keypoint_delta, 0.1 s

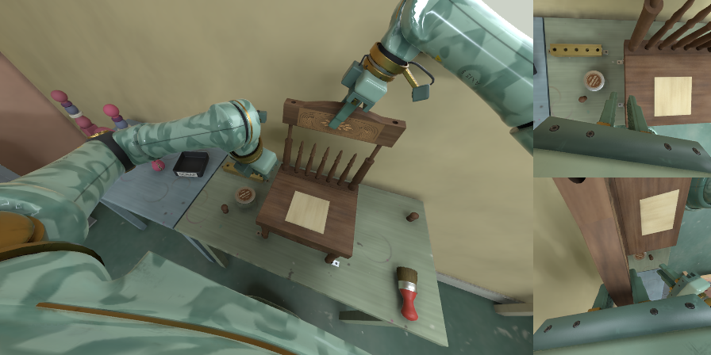R 167 249 376, -32 94 15, -36 2 -93, 26. L -14 379 314, 20 94 28, 82 0 -57, 19. Base. Head 21 52. Camera 649, 0 79 62, 100 0 0

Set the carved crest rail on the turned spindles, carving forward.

R500511501491502473510501521 L500500500 B500500500
